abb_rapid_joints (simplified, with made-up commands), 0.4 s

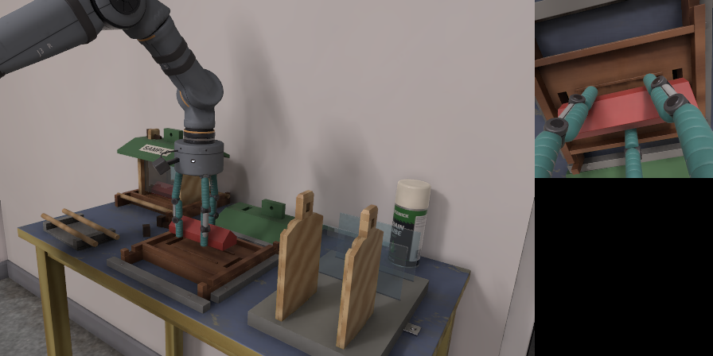R joints 32 -52 51 85 -14 52 -48, 596 63 43, -1 0 -100, -82 58 1, 67. Torso joints 845. Base. Camera 295 -697 385, 51 82 -26, 86 -51 5
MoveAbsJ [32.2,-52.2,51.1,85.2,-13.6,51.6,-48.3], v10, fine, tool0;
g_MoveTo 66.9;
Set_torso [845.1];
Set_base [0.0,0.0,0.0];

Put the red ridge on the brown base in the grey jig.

MoveAbsJ [32.8,-51.5,52.2,84.9,-13.3,50.6,-48.9], v40, fine, tool0;
g_MoveTo 57.0;
Set_base [0.1,-0.2,0.0];
